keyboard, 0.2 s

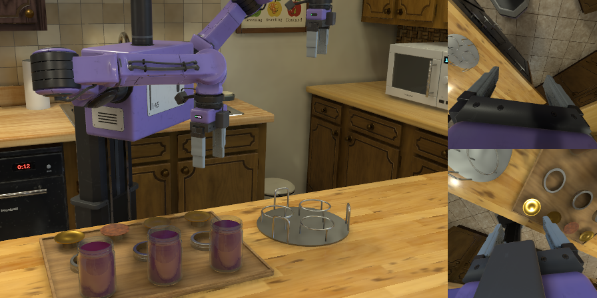R -31 380 1220, 0 100 0, -47 0 -88, 84. L 277 170 1605, 0 100 0, 45 0 89, 94. Camera 1471, 0 28 96, 100 -1 0

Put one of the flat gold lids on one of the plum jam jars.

R> a13 f50 s13 e1
